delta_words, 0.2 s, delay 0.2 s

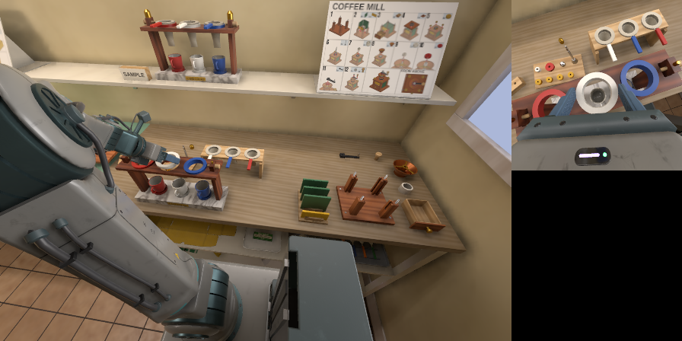R -312 445 495, 23 82 53, 92 -1 -38, 79. Base. Head -83 46. Camera 1533, 0 72 70, 100 0 0

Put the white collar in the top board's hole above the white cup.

R down 18 away 3 tipaway 0 close 10 B500500500
